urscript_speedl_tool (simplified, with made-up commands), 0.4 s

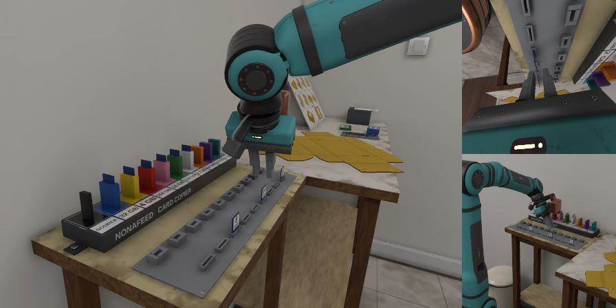R 70 187 526, 16 87 47, -95 0 32, 16. Camera 258, 1 29 96, 100 -4 0

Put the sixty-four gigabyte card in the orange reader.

speedl(in_tool([0.009, -0.002, 0.011, 0.08, 0.00, 0.12]), a=5)
rq_move(218)
